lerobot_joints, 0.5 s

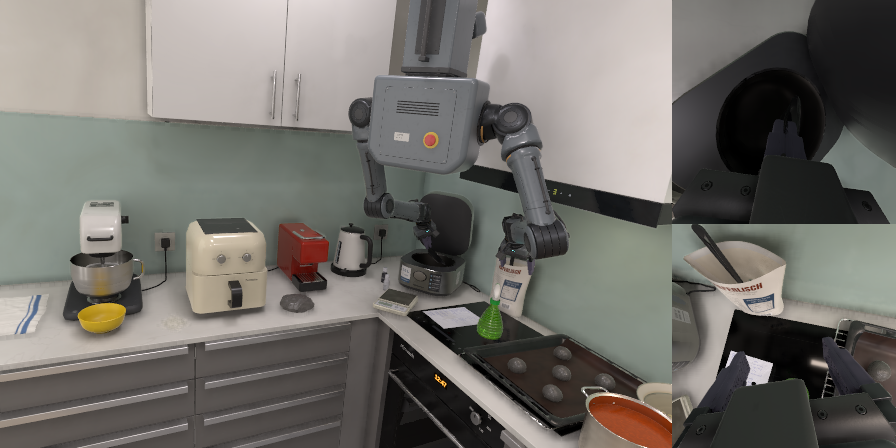R joints -25 29 -16 120 4 -61 36, 379 -273 1120, 53 -8 -84, -14 -99 0, 94. L joints 7 -8 -4 77 11 -52 41, 574 163 1055, 52 -4 -85, 63 -65 42, 4. Torso joints 786. Base. Camera -1312 -561 1623, 81 53 -25, 57 -82 9
{"right_j1.pos": -25.0, "right_j2.pos": 29.2, "right_j3.pos": -15.5, "right_j4.pos": 120.2, "right_j5.pos": 4.2, "right_j6.pos": -60.6, "right_j7.pos": 35.8, "right_grip.pos": 100, "left_j1.pos": 6.9, "left_j2.pos": -8.1, "left_j3.pos": -3.9, "left_j4.pos": 77.1, "left_j5.pos": 10.7, "left_j6.pos": -52.2, "left_j7.pos": 41.3, "left_grip.pos": 4, "t1.pos": 785.6, "forward.pos": 0.0, "left.pos": 0.0, "turn_left.pos": 0.0}

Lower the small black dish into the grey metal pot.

{"right_j1.pos": -25.0, "right_j2.pos": 29.2, "right_j3.pos": -15.4, "right_j4.pos": 120.2, "right_j5.pos": 4.1, "right_j6.pos": -60.6, "right_j7.pos": 35.9, "right_grip.pos": 100, "left_j1.pos": 11.3, "left_j2.pos": -8.5, "left_j3.pos": 0.8, "left_j4.pos": 60.2, "left_j5.pos": 4.9, "left_j6.pos": -40.6, "left_j7.pos": 42.9, "left_grip.pos": 1, "t1.pos": 785.6, "forward.pos": -0.2, "left.pos": 0.1, "turn_left.pos": 0.0}
